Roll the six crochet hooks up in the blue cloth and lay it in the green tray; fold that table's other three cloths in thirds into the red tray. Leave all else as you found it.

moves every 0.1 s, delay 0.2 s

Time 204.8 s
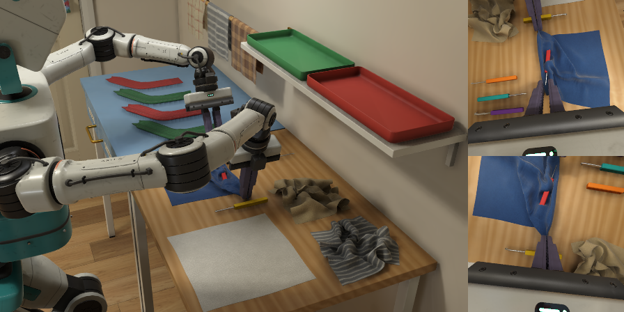C530 R509693532490597523592500540002e481621450 L490684574516592463409500460012e407618617

L495493500512500505500
L496493500511500505500
L495493500511500505500
L495494500512500505503
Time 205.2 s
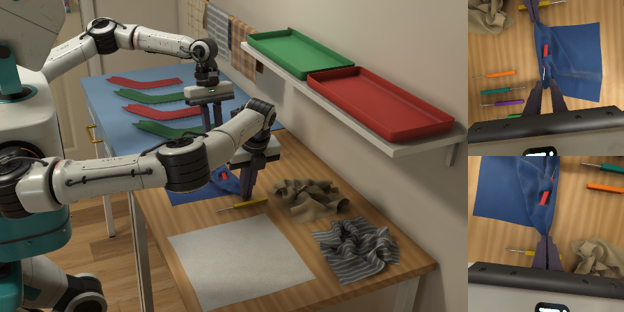C530 R509693532490597523592500540002e481621450 L488680575509598481409500459019e411611610

L496495500512500505500
L497496500511500505500
L498497500506500503500
hold
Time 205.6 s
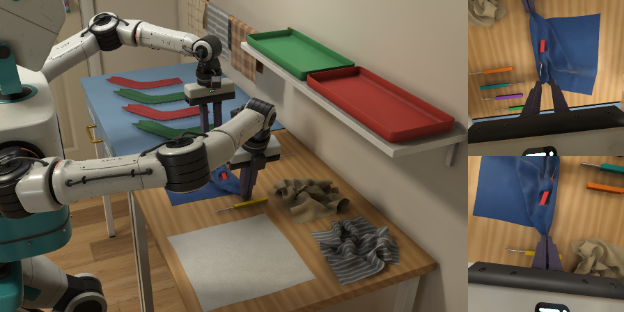C530 R509693532490597523592500540002e481621450 L486678575501600498409500459022e416607602

hold
hold
R498493502501500500500 L499501502494501497500
R496486505502500501500 L498501504489501495500e483502524
